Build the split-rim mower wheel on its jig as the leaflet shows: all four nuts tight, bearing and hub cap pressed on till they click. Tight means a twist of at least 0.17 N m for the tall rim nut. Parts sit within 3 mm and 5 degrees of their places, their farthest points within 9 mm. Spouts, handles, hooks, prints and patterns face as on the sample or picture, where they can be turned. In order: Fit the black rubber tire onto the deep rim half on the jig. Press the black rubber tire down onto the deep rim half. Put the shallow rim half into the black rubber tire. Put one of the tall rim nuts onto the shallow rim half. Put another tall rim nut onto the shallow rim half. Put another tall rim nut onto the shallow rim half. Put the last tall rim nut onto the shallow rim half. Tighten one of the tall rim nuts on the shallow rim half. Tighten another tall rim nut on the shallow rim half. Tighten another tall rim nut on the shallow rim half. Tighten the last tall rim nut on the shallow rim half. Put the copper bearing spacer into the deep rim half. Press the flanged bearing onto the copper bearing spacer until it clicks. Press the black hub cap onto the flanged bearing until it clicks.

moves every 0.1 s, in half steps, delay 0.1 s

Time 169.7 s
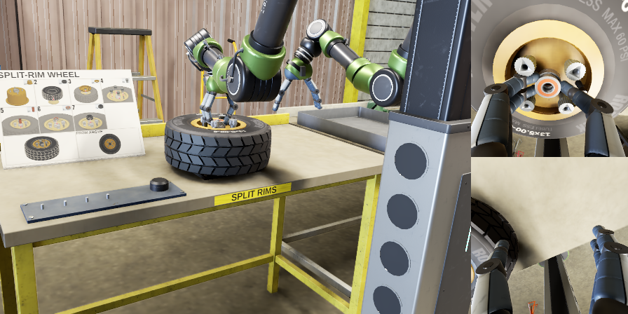C516 R554560619506600506597493523126t500425646i512574647m488574647e608533550 L491571590500600500584500554030t500524644i512477645m488476646e513527503

L498480499
L498476499i500496500
L500480500i500497500
L500486500
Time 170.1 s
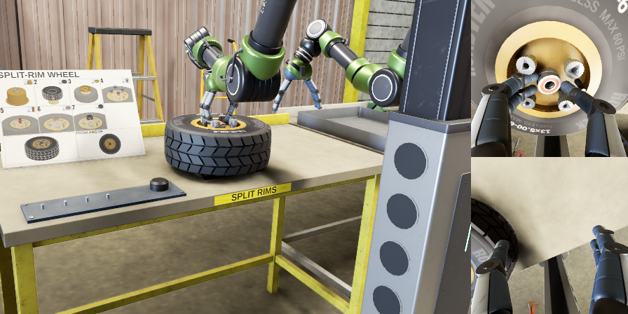C516 R554560619506600506597493523126t500425646i512574647m488574647e608533550 L491569590500600500584500554036t500526644i512474645m488473646e512527503

Li500498500
hold
hold
hold
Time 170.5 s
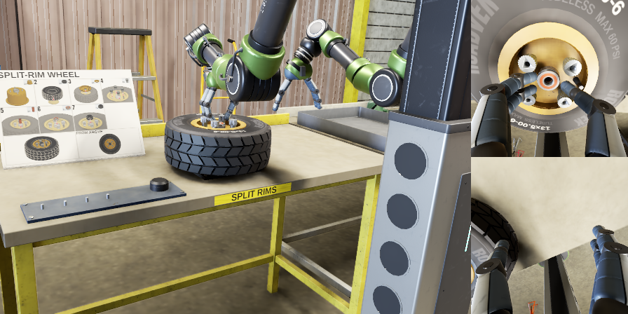C516 R554560619506600506597493523126t500425646i512574647m488574647e608533550 L491567590500600500584500554036t500526644i512473645m488473646e512527503

L498498496t500494501i500505501m500506501
L499498494t500490501i500509501m500510501
L500498493t500490501i500510501m500510501
Lt500496500i500510500m500505500
Lt500497500i500504500m500505500
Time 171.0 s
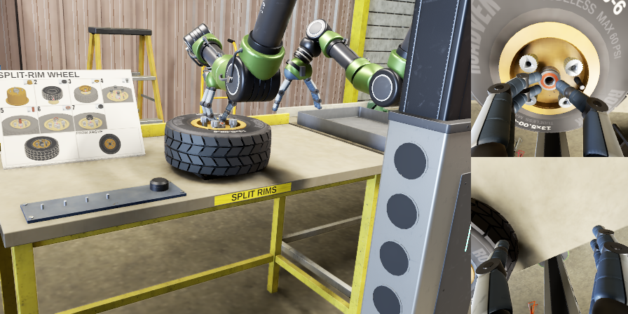C516 R554560619506600506597493523126t500425646i512574647m488574647e608533550 L491567590500600500584500554019t500517646i512481646m488481647e512527503

Lt500499500i500499500m500501500
L501500498t500495499i500501500m500503499
Lt500499500i500502500m500502500
Lt500497499m500503499
L499502497t500501500m500501500
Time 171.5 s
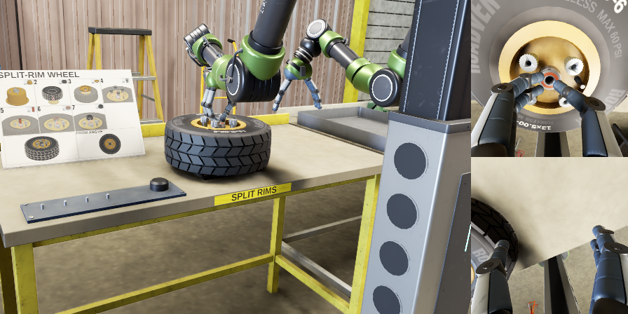C516 R554560619506600506597493523126t500425646i512574647m488574647e608533550 L491567589500600500584500554013t500514645i512484646m488485646e512527503

L499506497
L499510497
L501514498
L502518497
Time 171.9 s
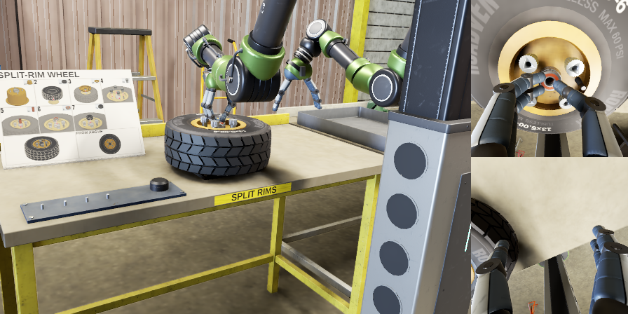C516 R554560619506600506597493523126t500425646i512574647m488574647e608533550 L491568589500600500584500554012t500515645i512486646m488486646e512527503

L502524497t500499500i500501500m500501500
L501528498t500495498i500504499m500504499
L501532498t500491497i500508498m500507498
L501534498m500508498
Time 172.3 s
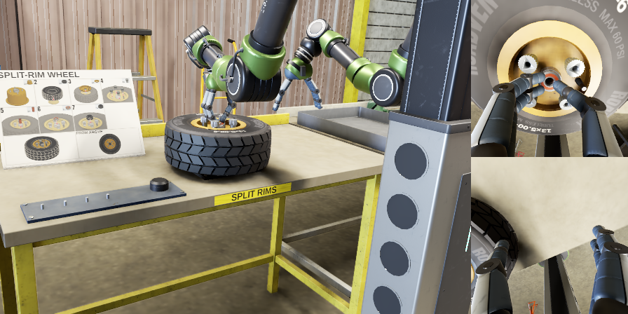C516 R554560619506600506597493523126t500425646i512574647m488574647e608533550 L491569589500600501584500554012t500514644i512485646m488485646e512527503

L501534498
Lt500497500i500502500m500505500
Lt500499501i500497501m500504501
hold
